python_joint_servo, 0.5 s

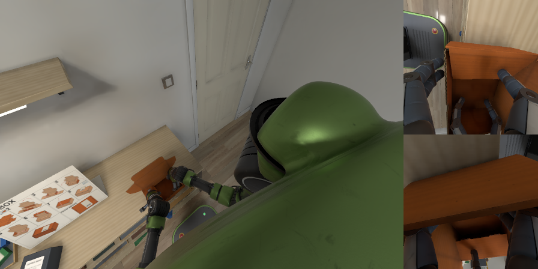R joints -23 -12 90 -8 -38 -140, 407 -50 822, -1 31 -95, -99 10 4, 67, tips 0 -43 145, 12 42 146, -12 41 146. L joints -41 -19 102 -44 -54 -119, 368 78 862, 16 7 -99, 99 6 16, 95, tips 0 58 145, 12 -55 147, -12 -55 147. Torso joints 776. Base. Camera 82 -46 1771, 44 -36 -82, -64 -77 0
right.servo_j([-0.398, -0.218, 1.579, -0.140, -0.658, -2.442])
right.gripper.move(0.067)
right.move_thumb(0.000, -0.043, 0.145)
right.move_index(0.012, 0.042, 0.146)
right.move_middle(-0.012, 0.041, 0.146)
left.servo_j([-0.719, -0.337, 1.776, -0.770, -0.941, -2.075])
left.gripper.move(0.095)
left.move_thumb(0.000, 0.058, 0.145)
left.move_index(0.012, -0.055, 0.147)
left.move_middle(-0.012, -0.055, 0.147)
torso.move(0.776)
base.move(0.000, 0.000, 0.000)

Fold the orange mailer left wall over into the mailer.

right.servo_j([-0.400, -0.213, 1.539, -0.151, -0.622, -2.430])
right.move_thumb(0.000, -0.046, 0.146)
right.move_index(0.012, 0.034, 0.147)
left.servo_j([-0.620, -0.257, 1.646, -0.629, -0.970, -2.206])
left.gripper.move(0.092)
left.move_thumb(0.000, 0.054, 0.146)
left.move_middle(-0.012, -0.055, 0.146)
torso.move(0.775)
